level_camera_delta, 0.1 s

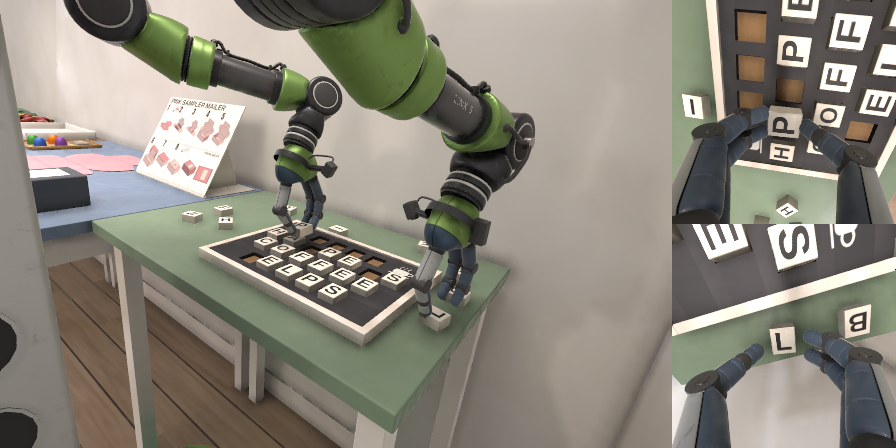R 172 255 452, 2 100 2, 74 -3 67, 43, tips 0 -31 145, 12 29 147, -12 29 147. L -48 233 664, 13 99 2, -60 9 -80, 31, tips 0 25 145, 12 -24 146, -12 -24 146. Base. Camera 296, 3 32 95, 100 -9 0

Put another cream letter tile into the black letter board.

R500500500500500500501t500501501i500500500m500500500 L523510480500501498485t500492498i500508498m500508498 B500500500
